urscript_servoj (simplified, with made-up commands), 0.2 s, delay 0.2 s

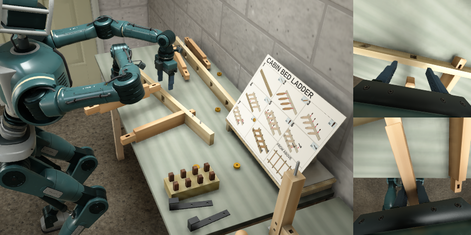R joints 106 28 -96 116 103 -86 72, 360 -62 109, -1 -1 -100, 24 -97 1, 23. L joints 99 0 -97 49 103 -92 -117, 559 -8 106, -4 -1 -100, 23 -97 0, 75. Torso joints 269. Base. Camera 124 -1327 964, 28 75 -60, 94 -35 0
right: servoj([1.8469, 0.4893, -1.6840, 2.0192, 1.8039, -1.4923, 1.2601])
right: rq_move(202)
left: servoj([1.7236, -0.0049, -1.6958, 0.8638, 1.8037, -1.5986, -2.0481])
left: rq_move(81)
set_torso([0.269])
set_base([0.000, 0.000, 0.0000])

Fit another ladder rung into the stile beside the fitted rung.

right: servoj([1.8053, 0.4674, -1.7199, 2.0202, 1.7458, -1.4463, 1.2906])
right: rq_move(254)
left: servoj([1.7239, -0.0037, -1.6955, 0.8657, 1.8040, -1.5983, -2.0474])
